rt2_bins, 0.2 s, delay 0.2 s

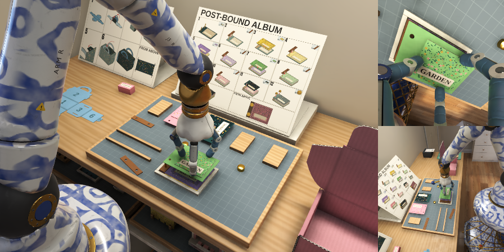R 440 -63 86, 1 -1 -100, -1 -100 1, 64, tips 0 -38 146, 36 19 146, -36 18 147. Base. Camera -47 -367 658, 65 43 -63, 55 -83 0

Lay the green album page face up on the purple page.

0 127 132 128 128 128 128 167 128 128 128 128 128 128 128 128 128 128 128 128
